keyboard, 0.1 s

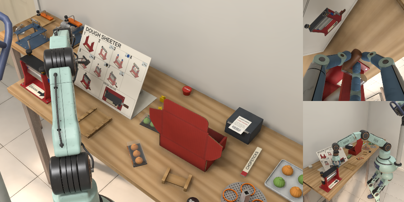R -386 1132 1341, -3 100 2, -52 0 -85, 23, tips 0 -14 145, 13 19 149, -15 17 150. Base. Camera 2076, 0 69 73, 100 0 0

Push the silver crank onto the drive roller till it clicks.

> a1 e1 x15
